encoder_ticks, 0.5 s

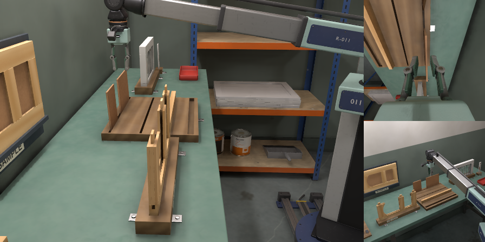R joints 64 98 240 232 0 -99 86, 460 -825 163, 0 0 -100, 51 -86 0, 29. Torso joints 591. Base. Camera 1361 23 441, -78 -50 -38, -54 84 0
2771,3167,240,232,2049,927,3021,29,591,0,0,2048

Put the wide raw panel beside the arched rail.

2770,3132,236,228,2044,967,3022,29,591,0,0,2048
